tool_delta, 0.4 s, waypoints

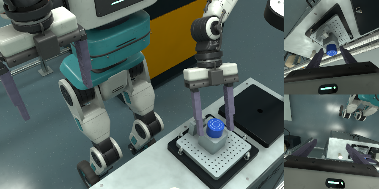R -178 401 411, 0 100 0, 78 0 63, 128. L 182 600 483, 11 82 -56, 98 0 20, 72. Camera 707, -1 70 72, 100 2 0

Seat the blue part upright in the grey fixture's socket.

R500500500 L500500494500500500500
